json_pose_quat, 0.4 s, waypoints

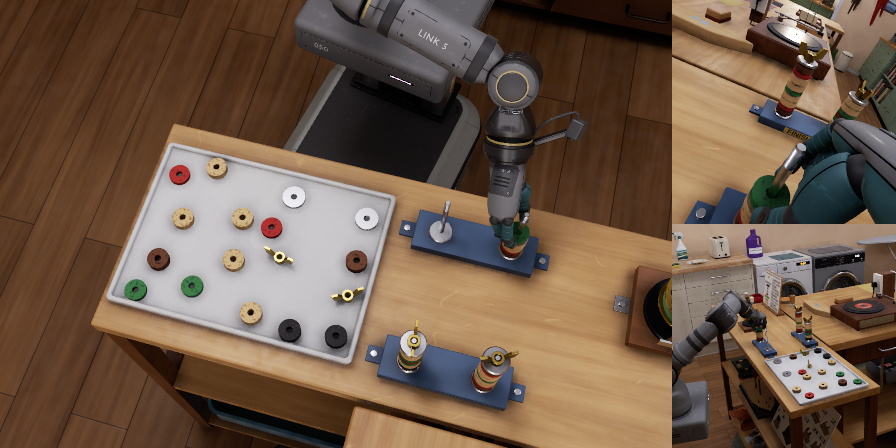R 427 400 89, 0 37 -93, 100 -2 0, 17, tips 13 18 104, 12 59 106, 5 37 57. Base. Camera 920 394 1107, -35 -20 -92, -45 89 -2
{"arm": {"position": [0.427, 0.400, 0.089], "rotation": [0.133, -0.700, -0.688, -0.134], "gripper": 0.017, "thumb": [0.013, 0.018, 0.104], "index": [0.012, 0.059, 0.106], "middle": [0.005, 0.037, 0.057]}, "base": [0.000, 0.000, 0.000]}

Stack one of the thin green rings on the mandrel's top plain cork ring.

{"arm": {"position": [0.427, 0.400, 0.082], "gripper": 0.023, "thumb": [0.013, 0.013, 0.104], "index": [0.013, 0.065, 0.106]}}
